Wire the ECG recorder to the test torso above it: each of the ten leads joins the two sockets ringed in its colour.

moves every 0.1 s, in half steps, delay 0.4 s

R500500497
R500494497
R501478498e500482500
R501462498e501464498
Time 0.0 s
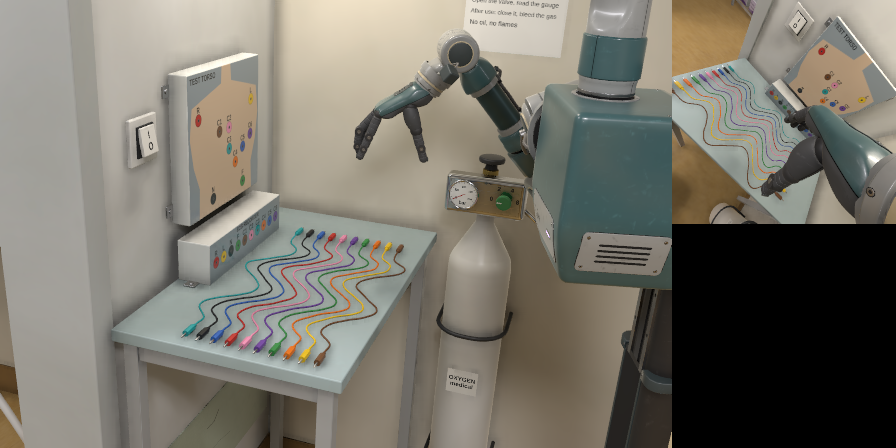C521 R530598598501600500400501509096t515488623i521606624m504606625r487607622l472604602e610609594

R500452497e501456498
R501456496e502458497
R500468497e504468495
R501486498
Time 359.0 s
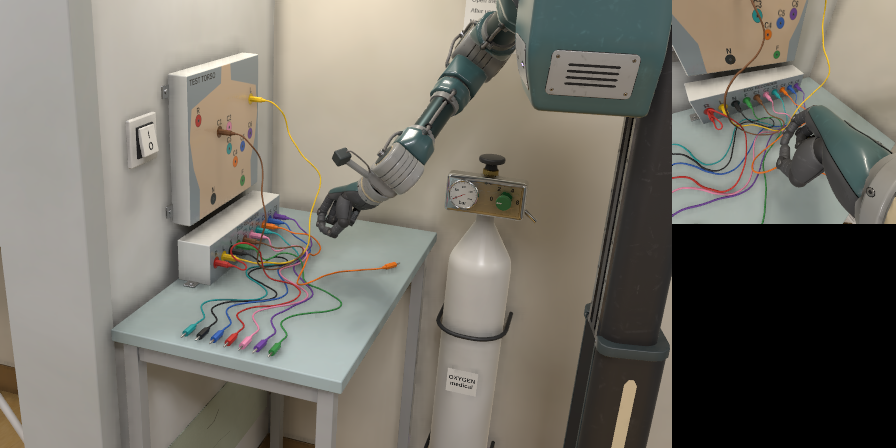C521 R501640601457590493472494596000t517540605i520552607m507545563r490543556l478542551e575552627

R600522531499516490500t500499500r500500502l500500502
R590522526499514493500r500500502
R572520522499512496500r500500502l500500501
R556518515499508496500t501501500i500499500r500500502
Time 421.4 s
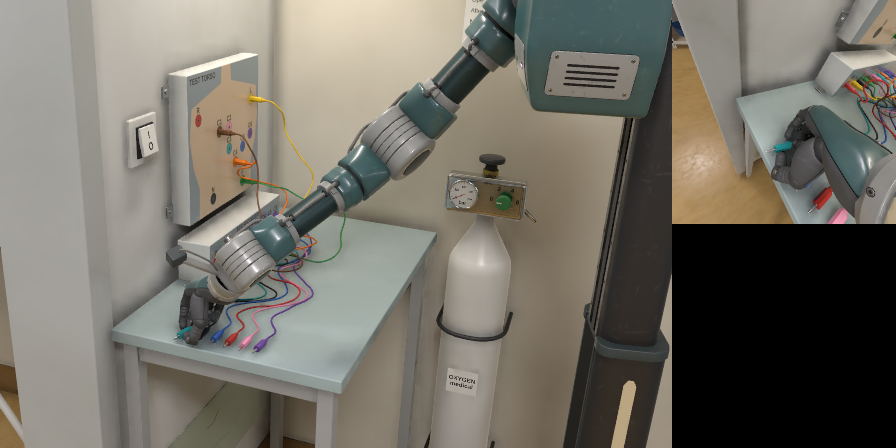C521 R443667544468594491469499595013t517527607i517567608m506543574r490540566l479539559e529582559

Rt500501500i501495500
Rt500502500i501495500
Rt500503500i500495500
Rt500501499i500498499
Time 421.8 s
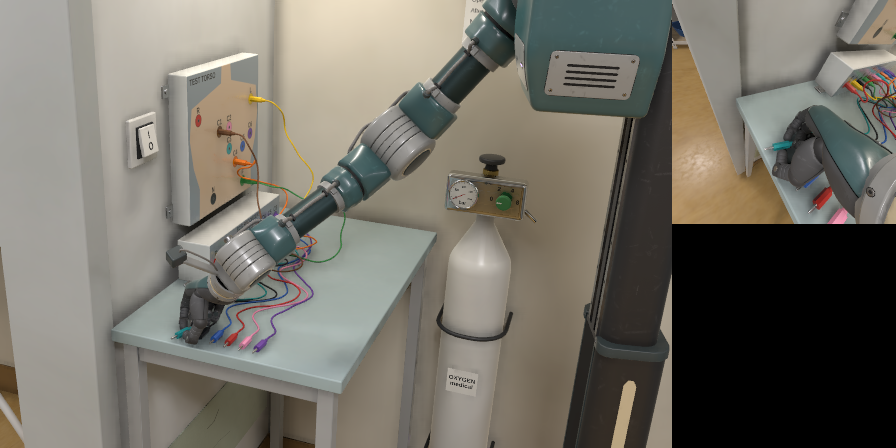C521 R443667544468594491469499595006t517531607i518563608m507543574r490540566l479539559e529582559

Rt501507496i501493495m500500498r500500498l500501499
Rt502513493i503489492m500500497r500500497l500500497
Rt502514492i503488492m500500497l501500497
Rt502514492i501487493m500500497r500500497l501501497
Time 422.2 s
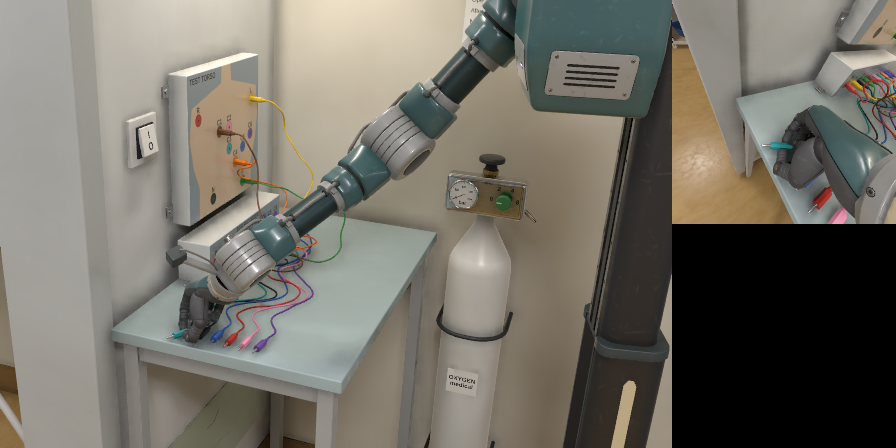C521 R443667544468594491469499595002t517533607i519557609m507543574r490540566l479539559e529582559

Ri499488494m500500497r500500497l501501498
Rt501509496i502492496m500500497l500500498
Rt500507497i502493497m500500497r500500497l500500498
Rm500500497l500500498
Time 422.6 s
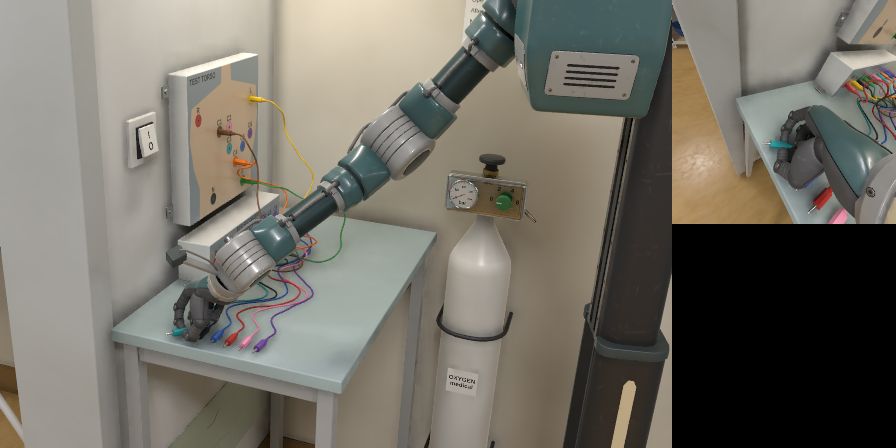C521 R443668544468594491469499595000t518535606i522555606m507543571r490540563l479539557e529582559

Rm500500497r499501497l500501498
hold
Rt500508496m500501498l500501499
R501496499m500501498r500501499l500501499
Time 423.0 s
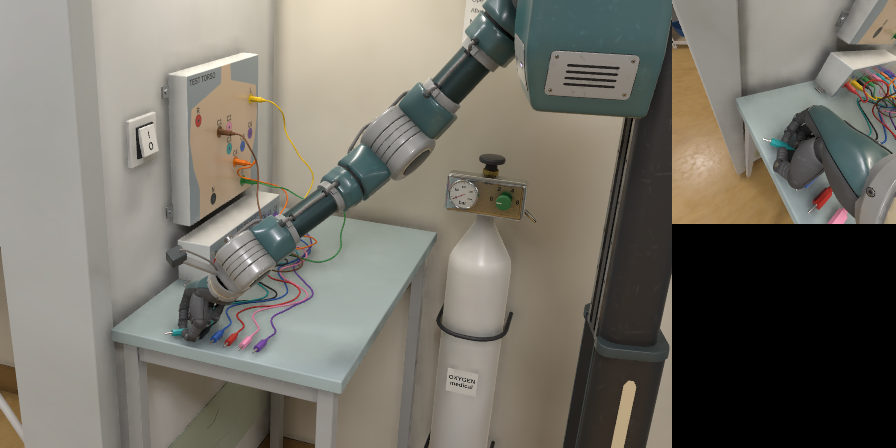C521 R443667544468594491469499595000t519535606i520556607m507543568r491540560l479540554e529582559

R501490499
R506474497500502500500
R513458499497504500500t501508496m500501499r500501499
R525438503493510501500
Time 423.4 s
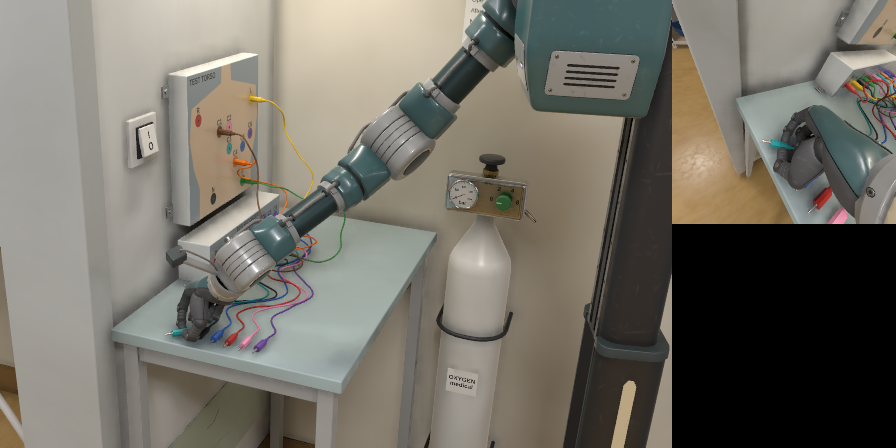C521 R443667544468594491469499595000t518535606i521556608m507544564r490541557l479541552e529582559

R540424509489516503500t501509495i500492495
R558420525484522504500t501510494i500490494e544506577
R573428540480526505500t502512493i501489493e557506584
R580440556477528505500t502513493i502488493e568504584
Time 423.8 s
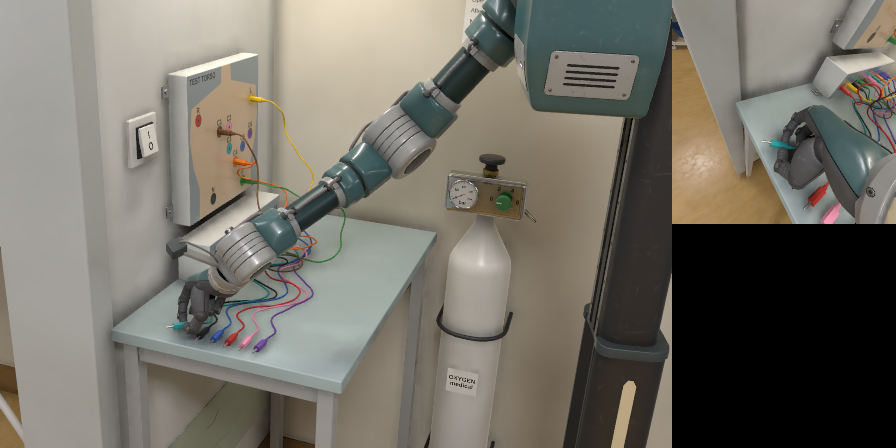C521 R444663544468594490470500595001t518535606i521556608m507545563r490542556l478542551e531583563

R578452569479528504500t502514492i503487492e574498581
R576460580480528503500e576490580
R571468587482526504500e577484579
R564472591482524504500t501514492e577476576
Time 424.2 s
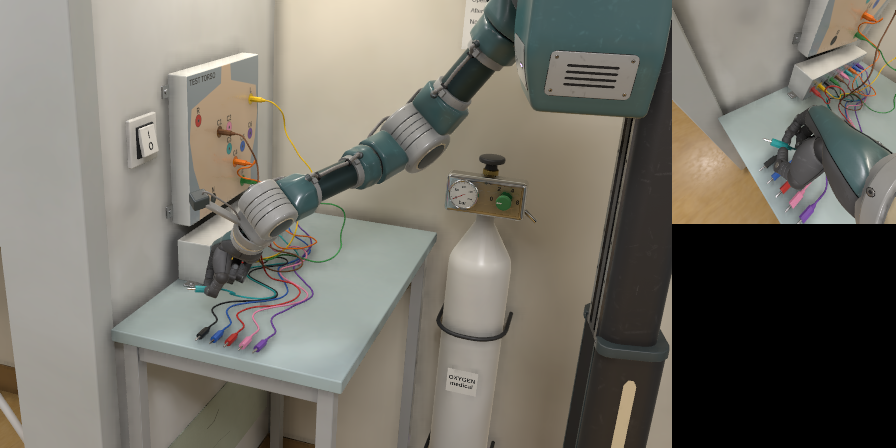C521 R454647549464592485484509598001t518535606i519556607m507545562r490543556l478542551e540584579

R560474595483522503500e576466574
R556472597486520503500e573458571
R554474598486520503500e570450569
R551474598486520503500e567442566
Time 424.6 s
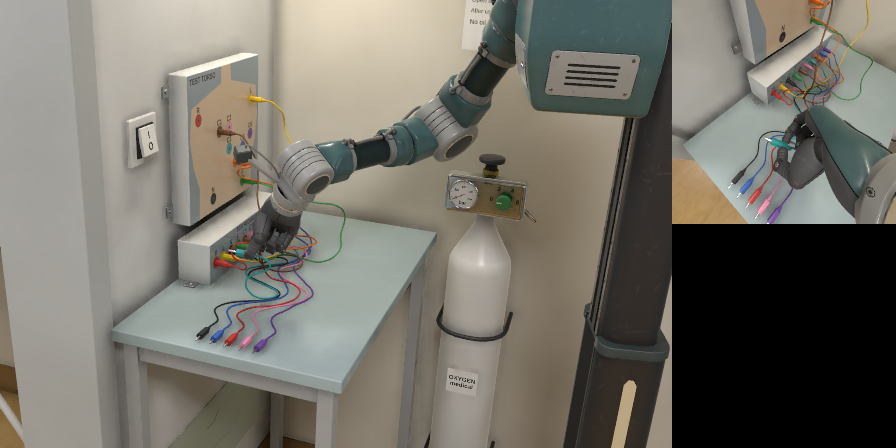C521 R469638564457588480502523597000t519535606i519555607m507545562r490543556l478542551e556583595

R547472599486520503500e563434564
R541468599486520503500e557426561
R536464602486520503500
R520456601486518503500
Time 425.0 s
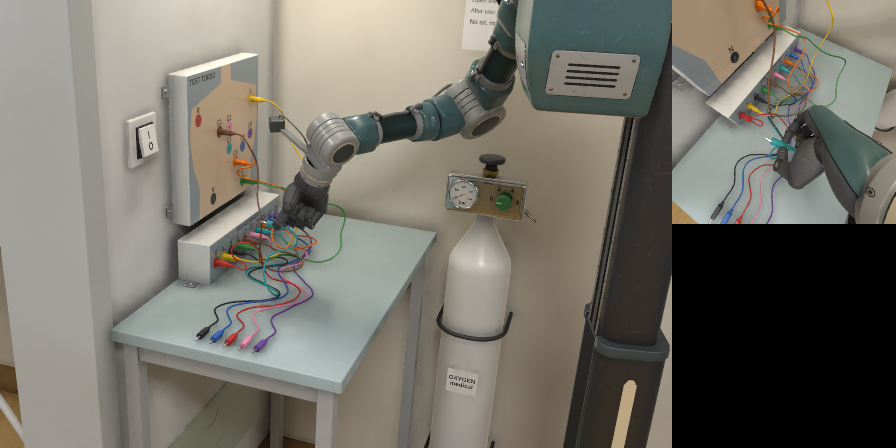C521 R480633585452585477516534593000t519535606i519555607m507545562r490543556l478542551e571575610

R502448596486518503500
R469448583490514501500
R438452569493510501500
R422466552
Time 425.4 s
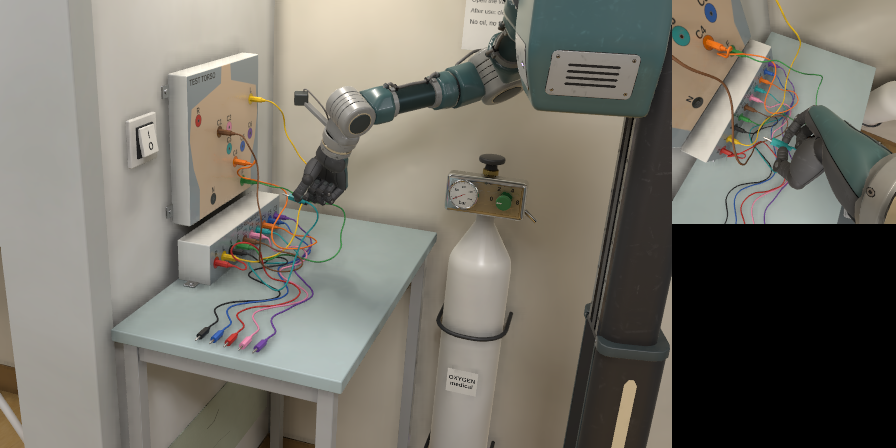C521 R489626606446581476528544585000t519535606i519555607m507545562r490543556l478542551e583560623

R419480537
R430490526
R446494519501502501500
R466496511
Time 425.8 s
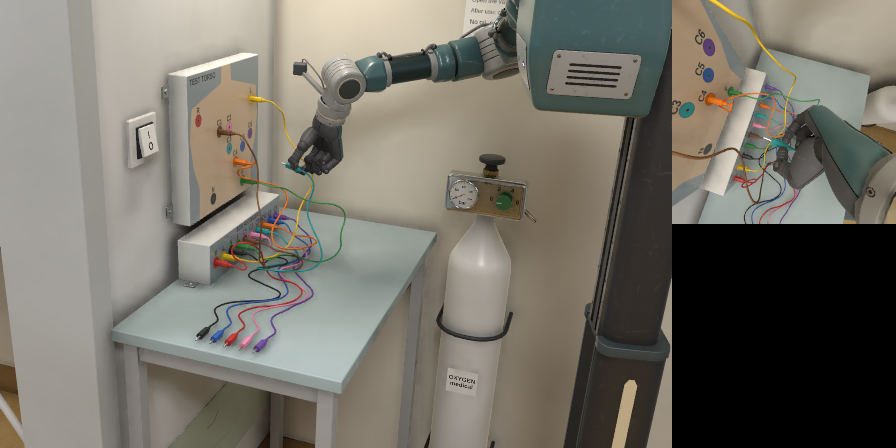C521 R483615624442578475536551578000t519535606i519555607m507545562r490543556l478542551e582553627

R479498507
R487498504
R493498501
hold
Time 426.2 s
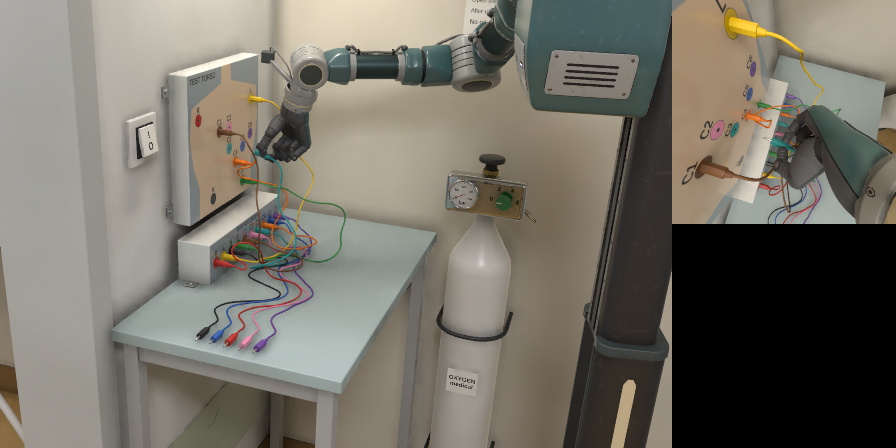C521 R468613631442578475537552577000t519535606i519555607m507545562r490543556l478542551e570558623

hold
hold
R493496501501496499500
R486496506500490497500
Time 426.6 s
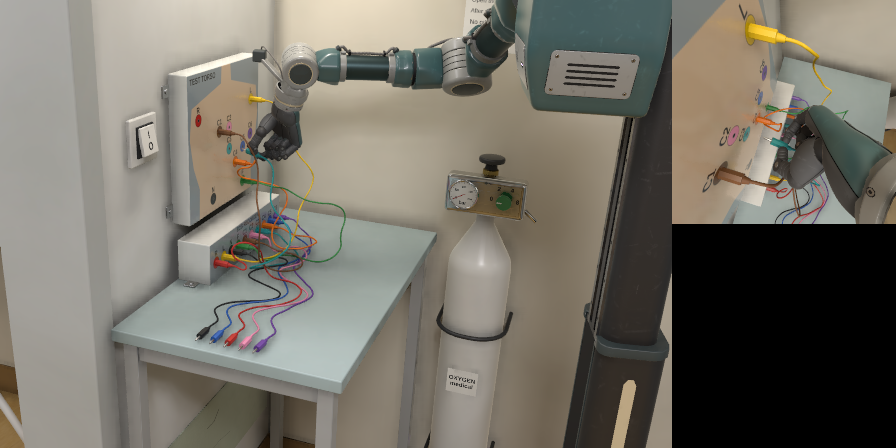C521 R465613632442577475537552577000t519535606i519555607m507545562r490543556l478542551e566560622

R480496505499488496500
R480496505499490496500
R484496504500494497500e476494498
R490500504
R494500503
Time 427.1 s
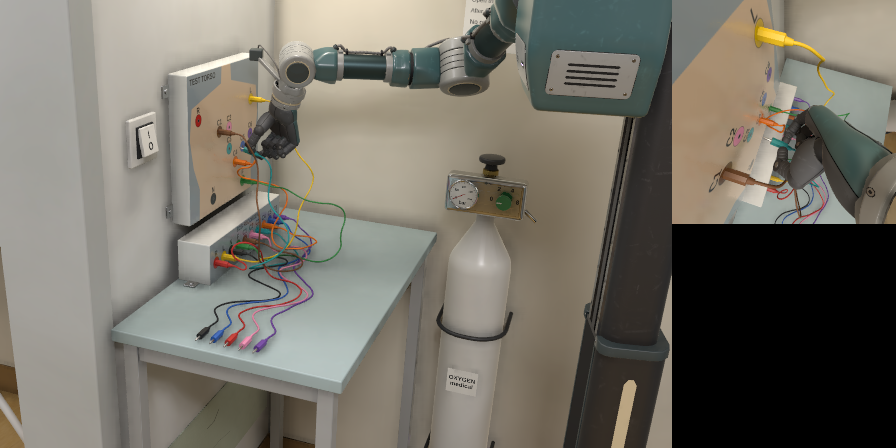C521 R463612633443578474535552578000t519535606i519555607m507545562r490543556l478542551e564560621

R494498500
R496496499
R497494500
R497492500
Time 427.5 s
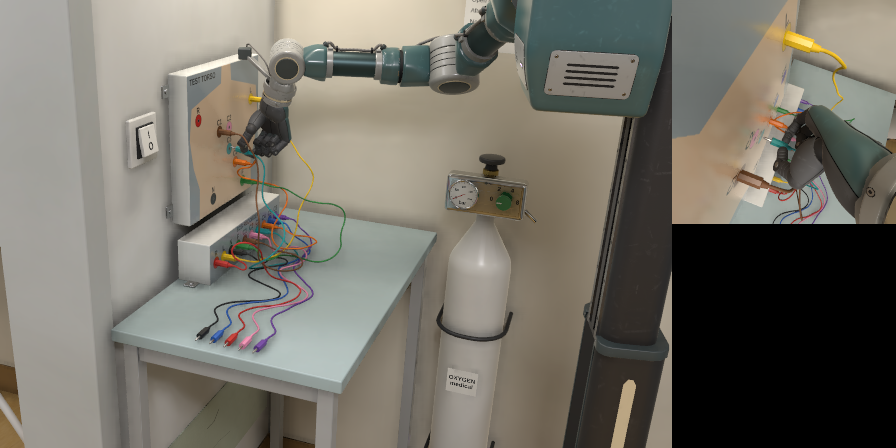C521 R460612634447579470532552579000t519535606i519555607m507545562r490543556l478542551e560559621

hold
R496494499
R493496499t501514493i503486492
R492498500
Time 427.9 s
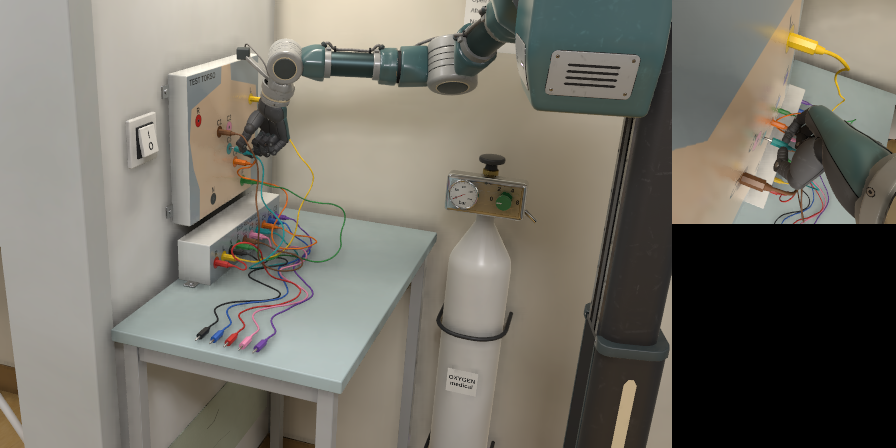C521 R459612635447579470533552579000t518535606i519555607m507545562r490543556l478542551e559559620

R489498500
hold
hold
hold
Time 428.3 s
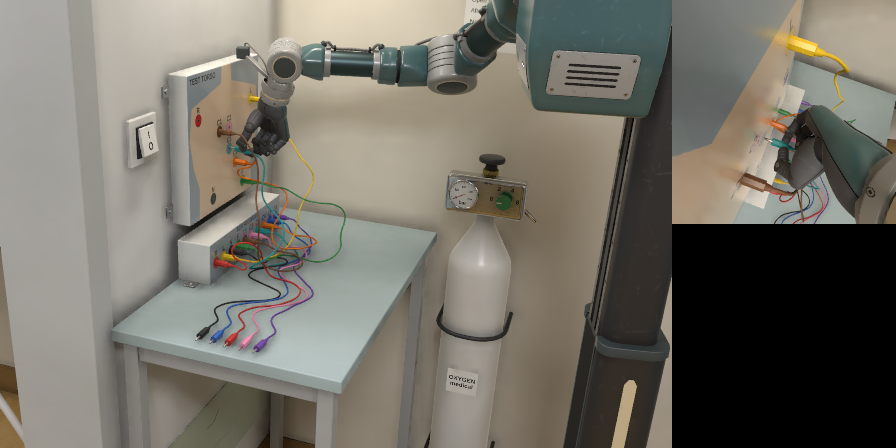C521 R459612635447579471533552579000t517535606i519556607m507545562r490543556l478542551e559559620

R496494499
R500494497
R506494494
R510496493
R513496493
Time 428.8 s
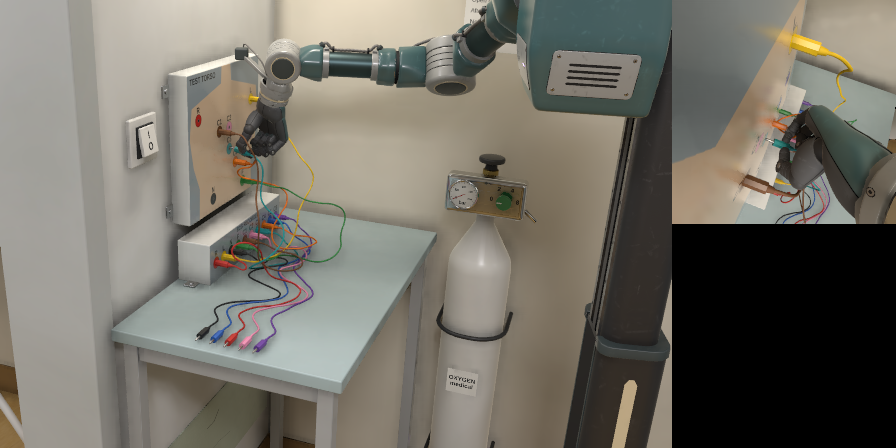C521 R458613635447579471533552579000t515536605i519556608m507545562r490543556l478542551e558559620

R514498495
R511496494
hold
hold
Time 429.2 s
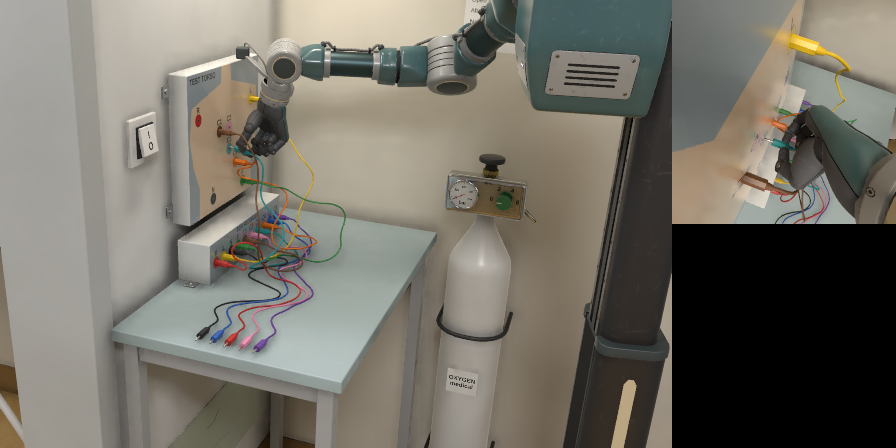C521 R459612634446579471532552579000t516535606i519555608m507545562r490543556l478542551e559559620

hold
hold
hold
R503502497499500499500
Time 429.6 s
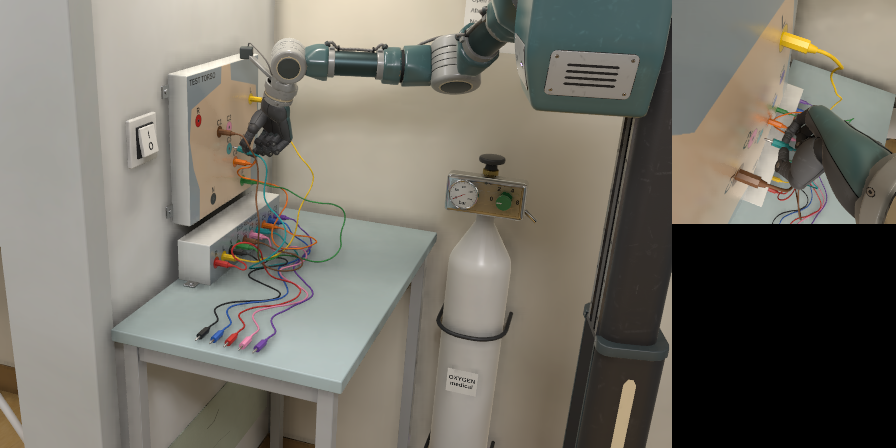C521 R460612634446579470532552579000t516535606i519555608m507545562r490543556l478542551e561559621

R501506499
R497506500
R492504500
R490500501
R493498501
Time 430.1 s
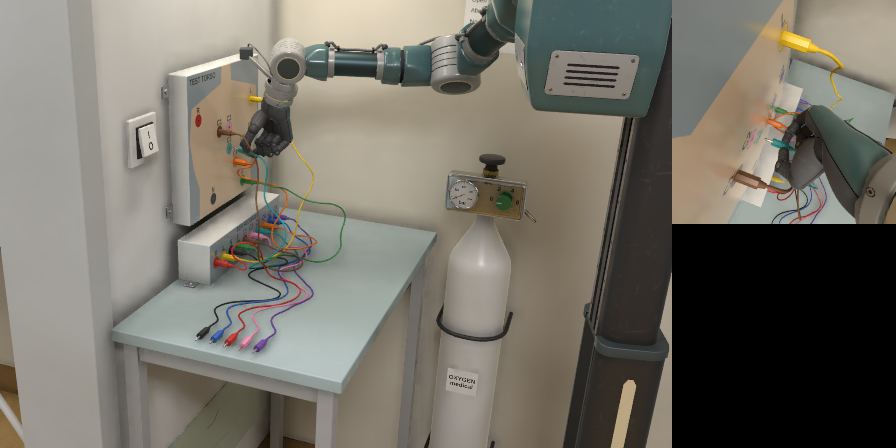C521 R461613634447579470533552579000t516535606i519555608m507545562r490543556l478542551e561559621

R497496500
R500496497
R501494499
R500494500
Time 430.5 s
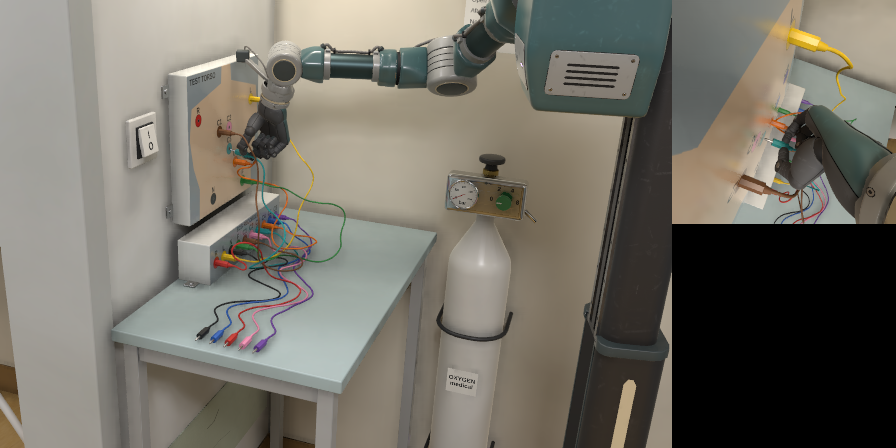C521 R459614635447579470533552579000t516535606i519555608m507545562r490543556l478542551e559560620

R499496499
R496498499
hold
R494498500
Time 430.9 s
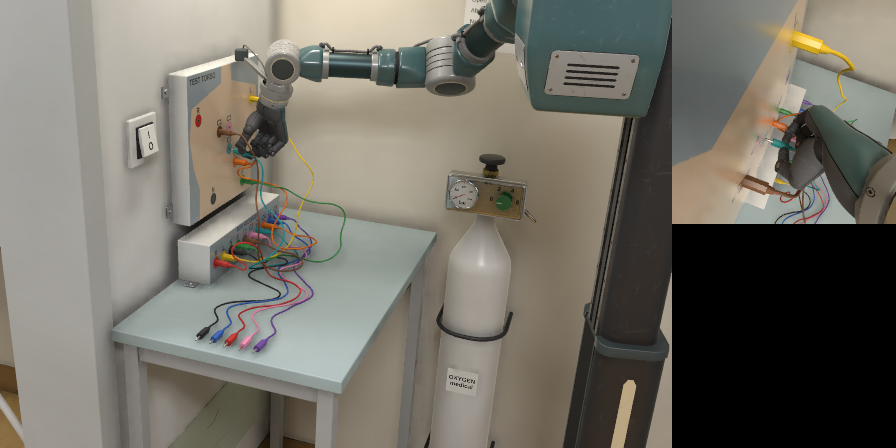C521 R458613635447579470533552579000t516535606i519555608m507545562r490543556l478542551e558559620

hold
R494498500
hold
hold
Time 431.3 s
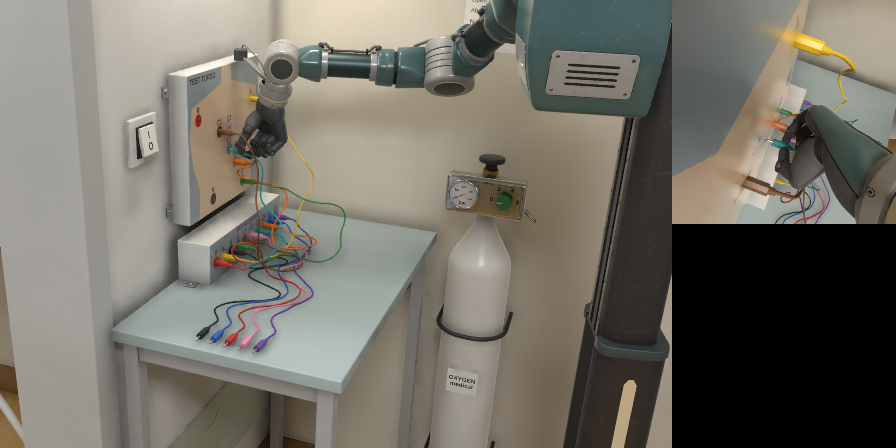C521 R458613635447579470533552579000t516535606i519555608m507545562r490543556l478542551e558560620

Rt504513493i503486490
hold
Rt505516491i504483488m500500501
R496494499501504504500t506524484i505477481
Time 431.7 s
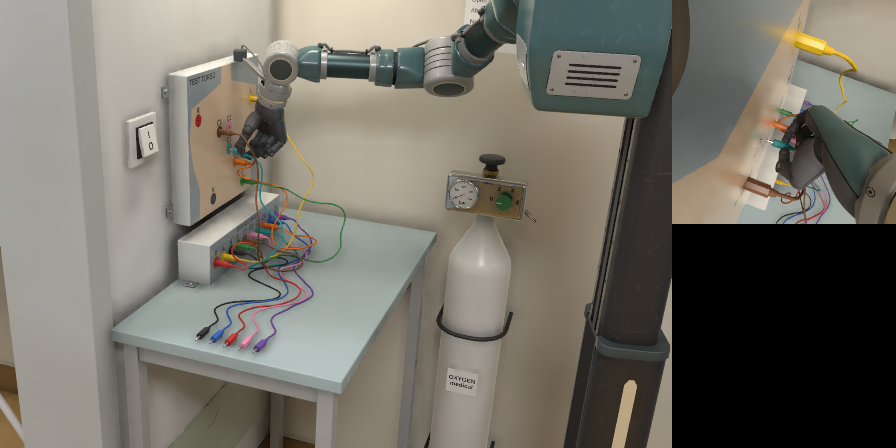C521 R458613635447579470533552579000t515535606i519556608m507545562r490543556l478542551e557560619

R497492497503506506500t506525483i506476480
R496490499503508509500t506527482i506475479
R494490500503508509500t506527482
R493488501504508510500
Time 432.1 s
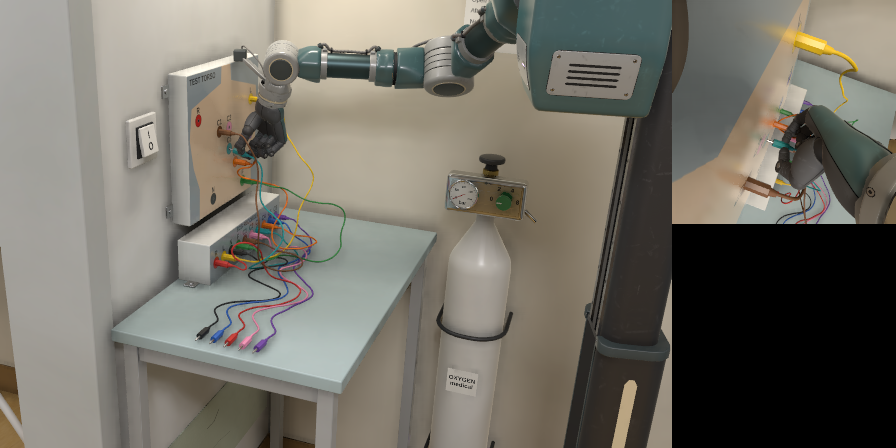C521 R458614635447579470533552579000t516535606i519555608m507545563r490543556l478542551e557560619

R490488501504506507500
R486488503503504506500
R483490503
R482490504
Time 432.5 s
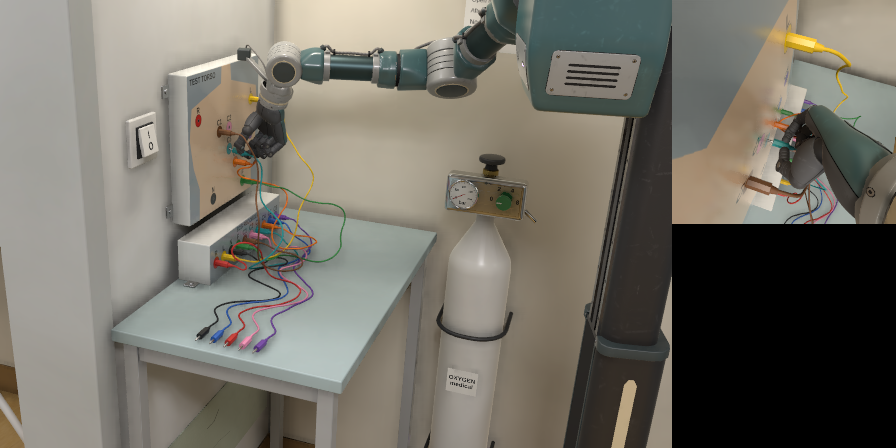C521 R457613635442577475535552578000t516536606i519556608m507545563r490543556l478542551e559560619

R479490504
R477492503
R477492503t508526481i507474477
R477492503t507526480i507474478
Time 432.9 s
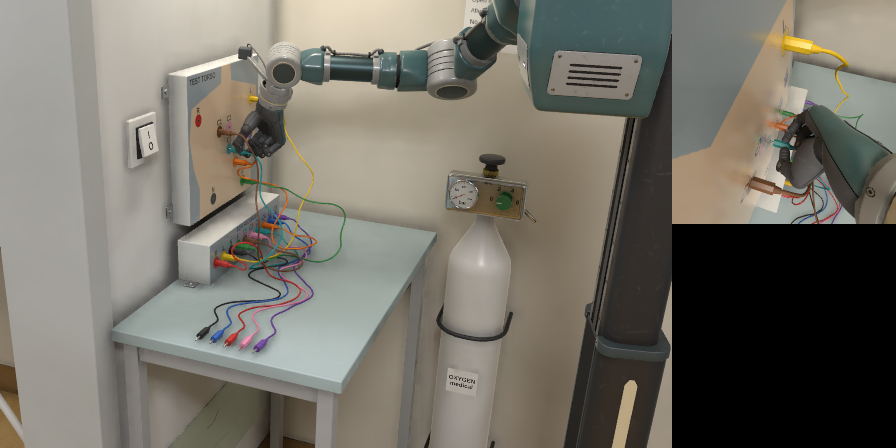C521 R456612636439576477536552578000t515537606i519556608m507545563r490543556l478542551e558561619

R477494503
hold
R480494503
hold
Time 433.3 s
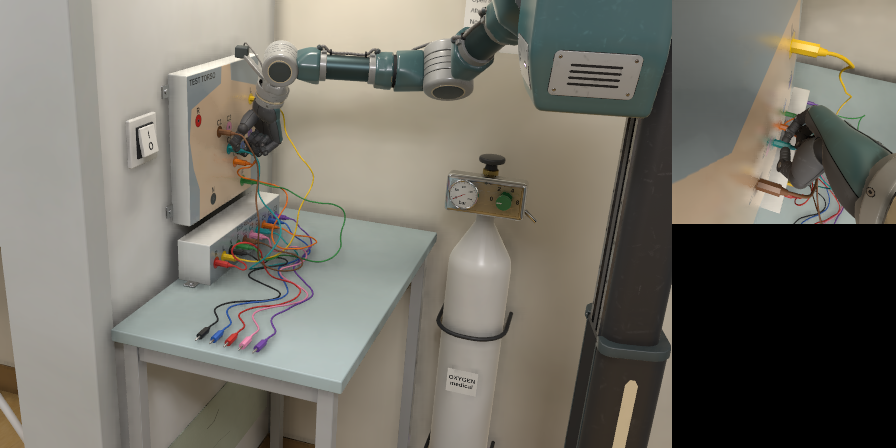C521 R455612636440576477536552577000t514537606i518557608m507545563r490543556l478542551e556561618

hold
R494496500501500501500
R507500499500500500500t507519488i505478485
R509500497499500499500t502507496i502491496
Rt499500499i500501500
Rt499499499
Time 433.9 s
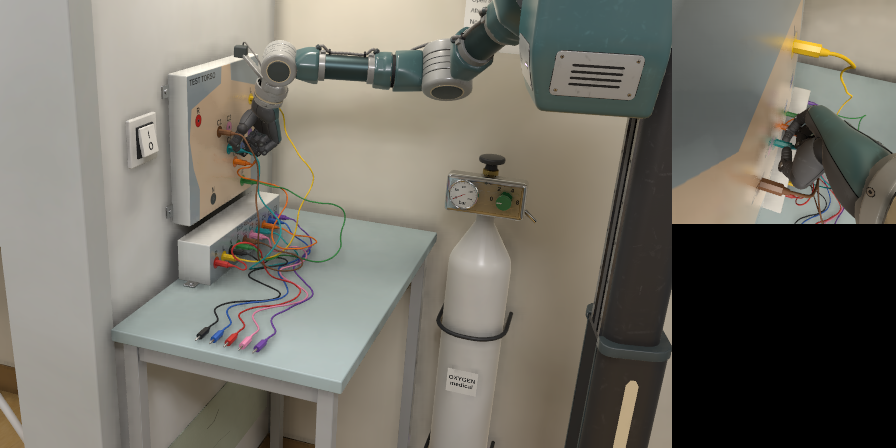C521 R454612636439576477536552577000t513538605i518557608m507545563r490543556l478542551e555561618

Rt499499500i499502500
Rt499498500i499502500
Rt500495501i499506500m500499502r500499501l500499501
Rt502492502i499507499m500499505r500497503l501498503
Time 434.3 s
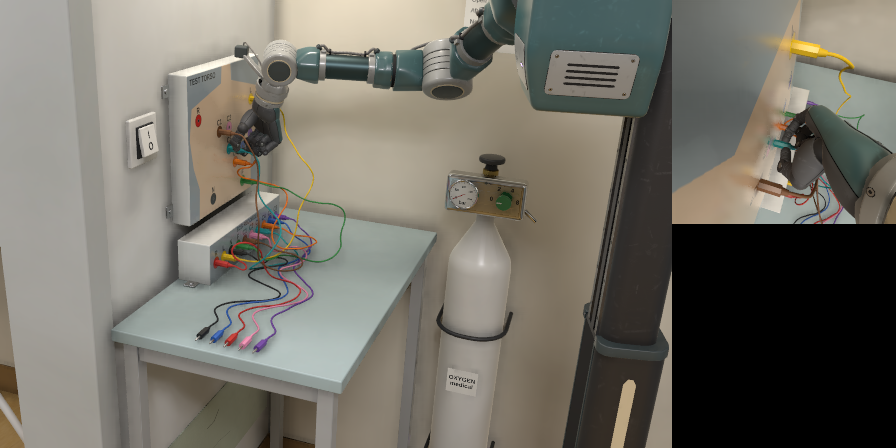C521 R454612636440576477537552577001t513536605i519558609m507545563r490543556l478542551e557561618

Rt504494501i500504499m500498507r500498506l501498505
Rt504498501m500499507l500499504
Ri500499500m500500505r500500503
R509496497t501501500m500500503r500500502l500500502
R518492496m500500502r500500502
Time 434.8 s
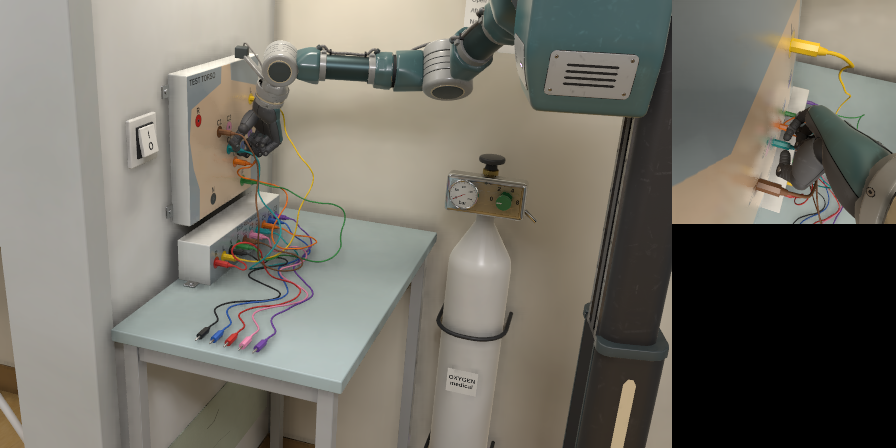C521 R455612636440576477537552577009t513531606i517564608m507544565r490541557l478540552e557561618

R530488493r500500502l501500502e527486516
R540486492r500500502
R545492486500498500500r500500502l500500502
R550498479501496499500
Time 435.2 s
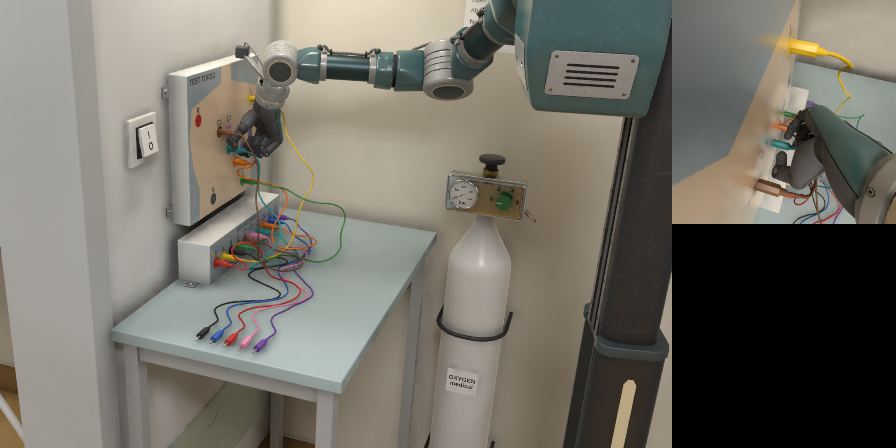C521 R455612636440576477537552577011t517529607i517565608m507543573r490540562l478539556e558561619

R563502467503494500500l500500501
R577504453503490500500
R587506440504486501500
R587508432506480500500e569448528
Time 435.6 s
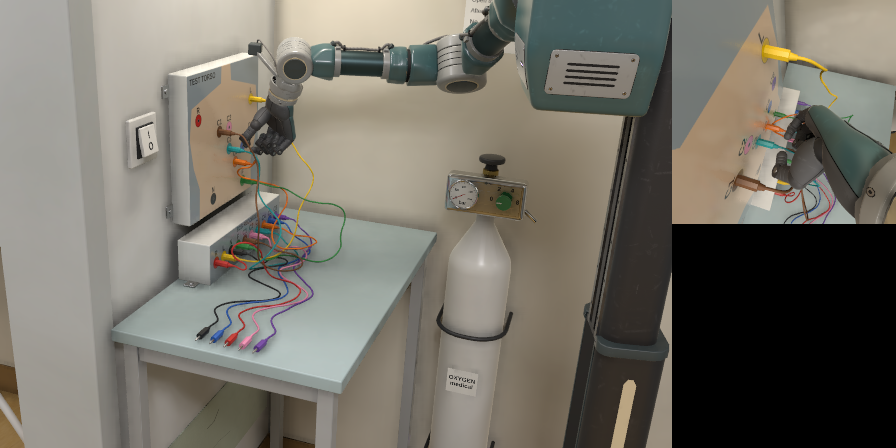C521 R462610635440576477536552577010t517529606i517565608m507543574r490540565l479539559e565558622

R577512422508474500500
R565516414510468502500
R548518411510464502500
R532518415510464502500
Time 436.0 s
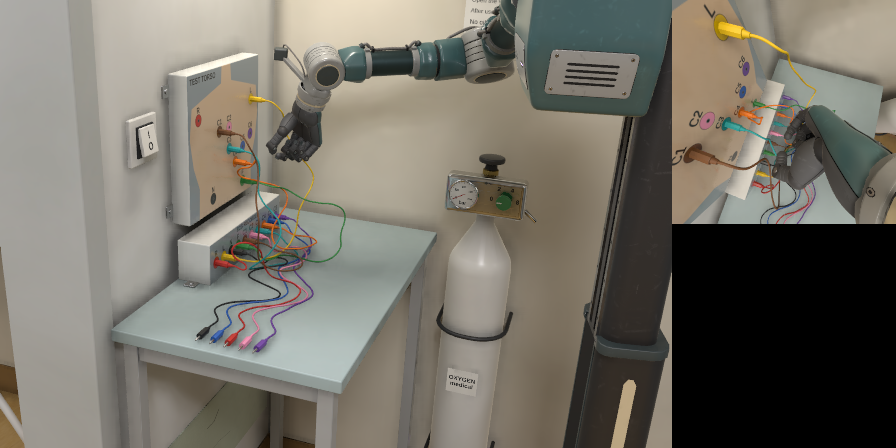C521 R477611626441577475531550581010t517529606i517565608m507543574r490540566l478539560e579553627

R519518420511464503500
R511518419511462503500
R505518422511462503500
R501518424510462502500
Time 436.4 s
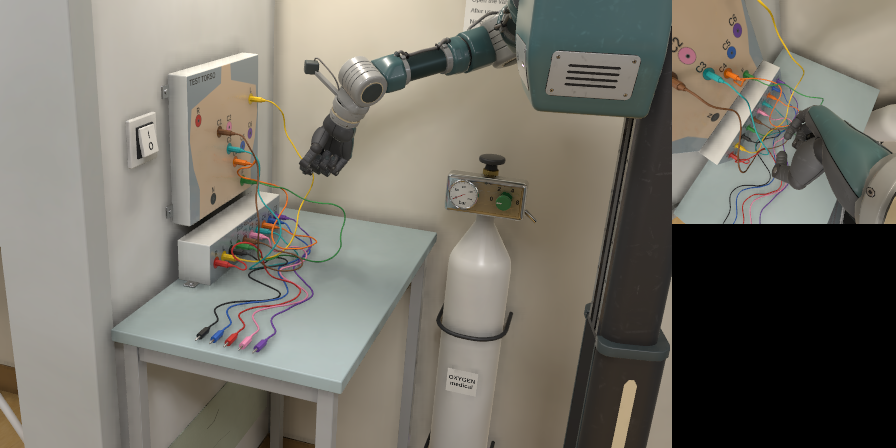C521 R490614610447579469512544589010t517529606i517565608m507543574r490540566l478539560e587546630

R498518424511462503500
R497520425513464502500t500497500i500503500e483532483
R495520426513464502500t499492501i499508500
R492520429511464503500t498488501i498513500
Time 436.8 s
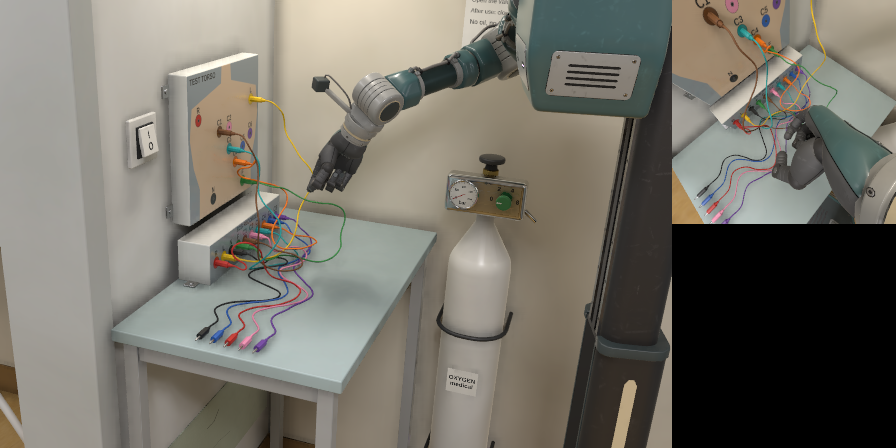C521 R493618595454580462490538592010t517529606i517565608m507543574r490540566l478539560e588552627

R491520431511462503500t497484509i498516509
R491520431511462503500t498485514i498517517
R489518432511464503500t500487514
R488520433510464502500i500504506
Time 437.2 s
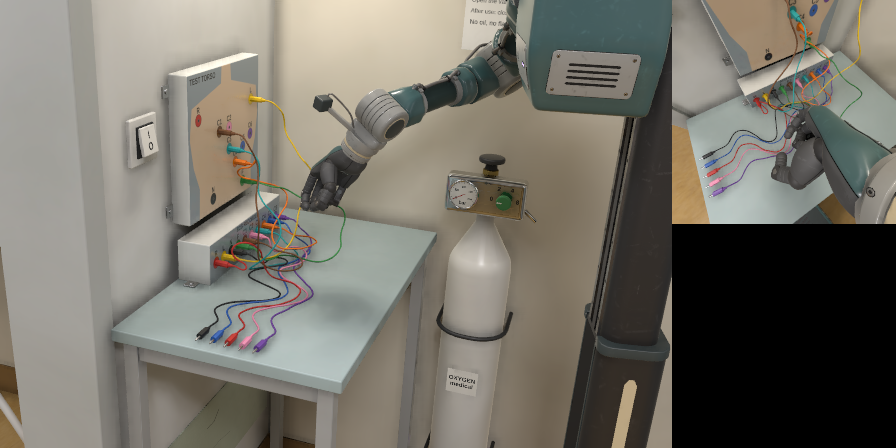C521 R493623578466584458463529588015t517526607i517568608m507543574r490540566l478539560e584560623

R487518435513464502500
R487518438513462502500
R487520438511462503500e465516484
R488522439511464503500
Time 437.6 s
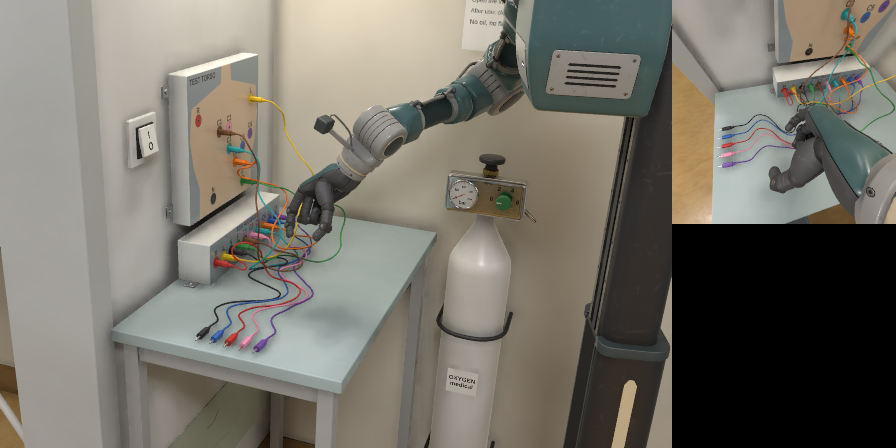C521 R491628564476587457440522577045t514506621i514590624m507543574r490540566l478539560e580567618

R486524440511464503500
R486526440510464502500
R485534445510466502500
R486540452510472502500
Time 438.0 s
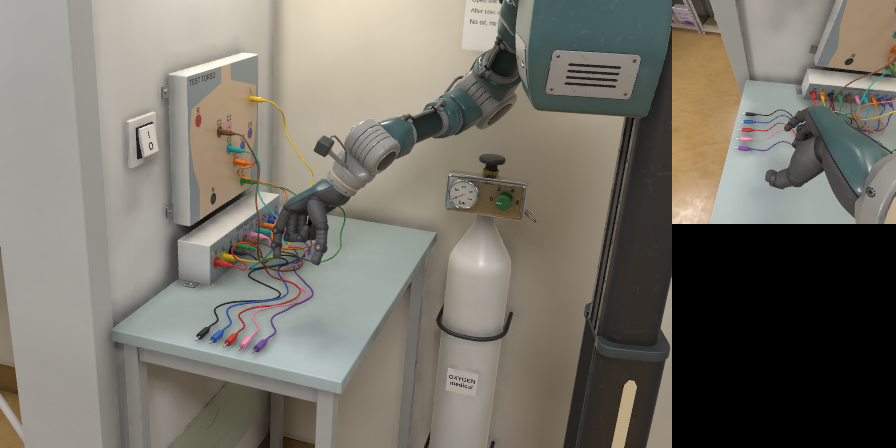C521 R488632551487590459421516560048t515504624i515590625m507543574r490540566l478539560e573573613

R490542465507480501500
R496540476504488501500
R499532487
R500522494500498500500
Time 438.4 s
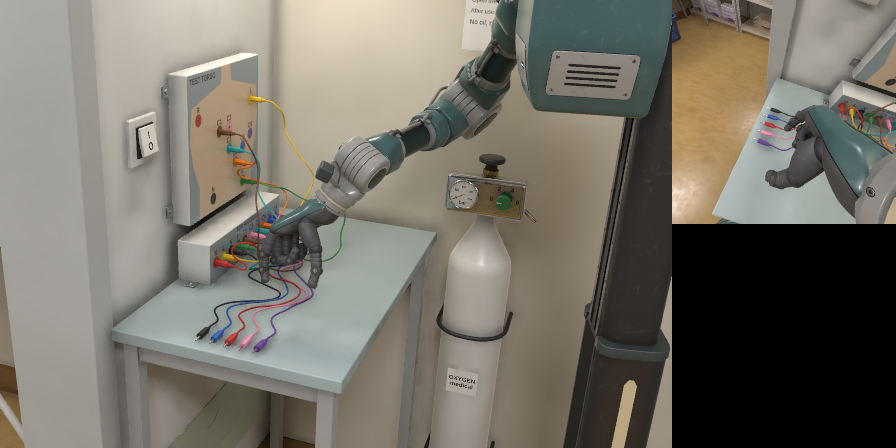C521 R486639540496593464408511539048t515504624i515590625m507543574r490540566l478539560e566577607

R500510497
R501504499
hold
hold
